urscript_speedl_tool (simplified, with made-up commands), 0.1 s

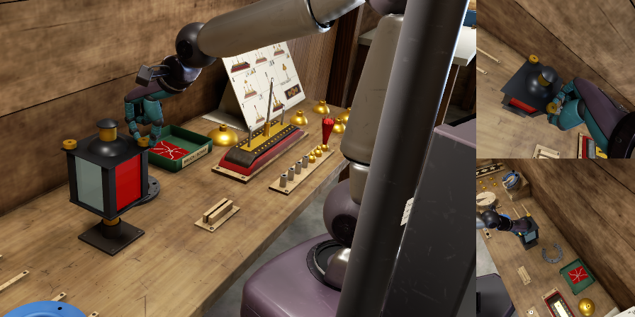R -152 434 891, 0 100 0, -82 0 57, 13, tips 13 26 124, 16 63 125, 7 45 70, -10 42 61, -21 40 56. Camera 665, 4 46 89, 100 -8 0

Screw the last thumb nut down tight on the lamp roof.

speedl(in_tool([0.004, -0.001, -0.001, 0.00, 0.00, 0.00]), a=5)
rq_move(212)
set_thumb([-0.041, 0.001, 0.001])
set_index([0.043, 0.009, 0.002])
set_middle([0.000, 0.000, 0.000])
set_ring([0.000, 0.000, 0.000])
set_little([0.000, 0.000, 0.000])
